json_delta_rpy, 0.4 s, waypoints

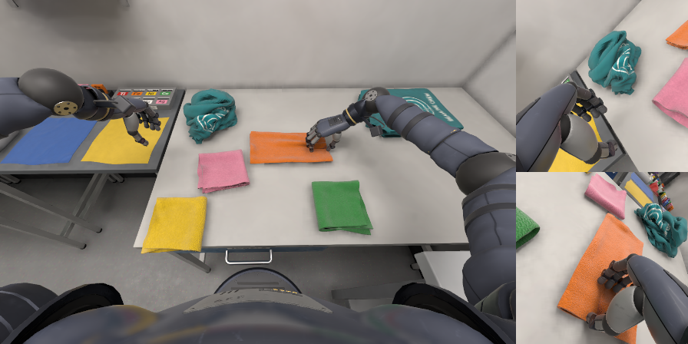R 584 -231 843, 0 3 -100, 0 100 3, 47, tips 15 16 124, 21 78 125, 4 79 126, -13 79 122, -27 80 109. L 508 303 992, 1 -1 -100, -98 18 -1, 44, tips 15 -17 124, 21 -76 125, 4 -76 125, -13 -76 122, -28 -79 109. Base. Head 0 56. Camera 121 1 1372, 56 0 -83, 0 -100 0

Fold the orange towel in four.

{"right": {"position": {"x": -0.2, "y": -0.6, "z": -3.4}, "rotation": {"roll": -0.1, "pitch": 0.0, "yaw": 0.0}, "thumb": {"thumb_x": 0.1, "thumb_y": -0.2, "thumb_z": 0.0}, "index": {"index_x": 0.0, "index_y": -0.4, "index_z": 0.0}, "middle": {"middle_x": 0.0, "middle_y": -0.4, "middle_z": 0.0}, "ring": {"ring_x": -0.1, "ring_y": 0.3, "ring_z": 0.0}, "little": {"little_x": 0.0, "little_y": -0.2, "little_z": 0.0}}, "left": {"position": {"x": -2.8, "y": 6.9, "z": 0.2}, "rotation": {"roll": 0.5, "pitch": 0.7, "yaw": 1.1}, "thumb": {"thumb_x": -0.1, "thumb_y": -0.2, "thumb_z": 0.0}, "index": {"index_x": -0.1, "index_y": 0.4, "index_z": -0.1}, "middle": {"middle_x": 0.1, "middle_y": 0.6, "middle_z": -0.1}, "ring": {"ring_x": 0.0, "ring_y": 0.6, "ring_z": -0.1}}}
